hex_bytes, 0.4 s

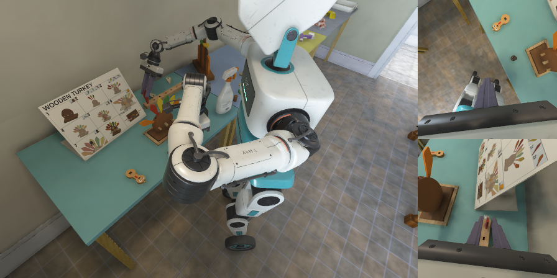R -302 728 946, -29 86 -41, -77 4 63, 25. L -15 596 493, 0 100 0, -50 0 86, 0. Base. Camera 820, 6 75 66, 100 -7 0

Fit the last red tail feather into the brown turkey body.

800800800800800800FFF800800800800800800FF2800800800
